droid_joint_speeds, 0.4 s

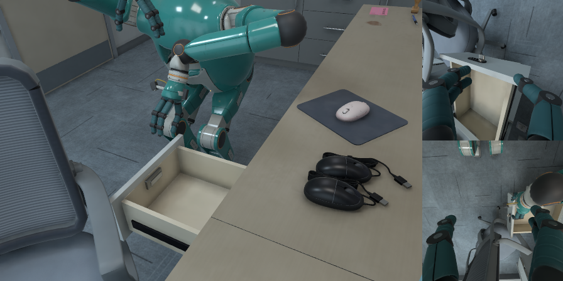R joints 155 32 -61 78 114 -115 0, 434 67 437, 0 0 -100, 0 100 0, 126, tips 0 -75 146, 12 74 147, -12 74 147. L joints -47 134 87 130 -116 69 -91, 521 182 172, 51 -5 -86, -86 -6 -51, 75, tips 0 46 146, 12 -46 147, -12 -45 147. Torso joints 190. Camera 1180 753 740, -69 -43 -58, -49 87 -6

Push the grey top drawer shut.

[0.00, 0.00, 0.00, 0.00, 0.00, 0.00, 0.00, 0.00, 0.000, 0.000, 0.000, 0.000, 0.000, 0.000, 0.000, 0.000, 0.000, -0.15, 0.40, -0.44, -0.21, -0.62, -0.32, 0.32, 0.41, 0.000, 0.000, 0.000, 0.000, 0.000, 0.000, 0.000, 0.000, 0.000, 0.001]
